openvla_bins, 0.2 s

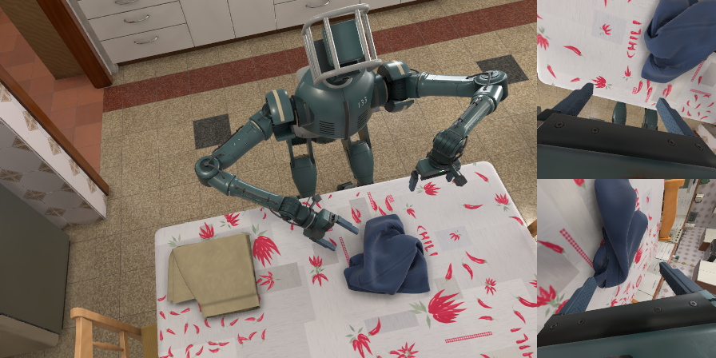R 243 195 1348, 84 50 21, 49 -55 -68, 110. L 506 11 1294, 11 51 85, -97 25 -2, 110. Base. Camera 1404, -11 -51 -85

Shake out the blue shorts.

126 123 143 162 131 132 255 128 128 128 128 128 128 255 128 128 128
